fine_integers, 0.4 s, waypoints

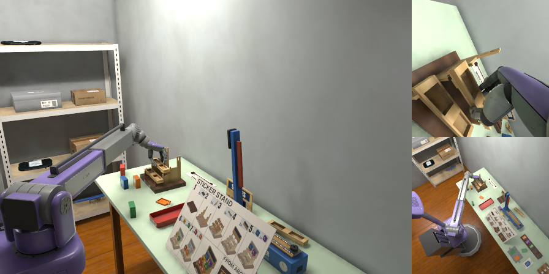R 702 492 111, 0 -47 -88, 100 1 0, 30, tips 15 22 122, 21 68 123, 4 67 124, -13 60 119, -28 62 108. Base. Camera -24 -949 797, 55 77 -31, 82 -58 1
70156,49225,11070,19438,19589,-4859,3043,1515,2215,12198,2066,6799,12329,433,6717,12360,-1273,6005,11927,-2785,6233,10760,0,0,0

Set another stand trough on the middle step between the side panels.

70703,49183,10817,19438,19590,-4863,1578,1661,4720,11397,1999,5249,11921,468,5610,11960,-1274,6000,11928,-2768,6319,10755,2,3,0
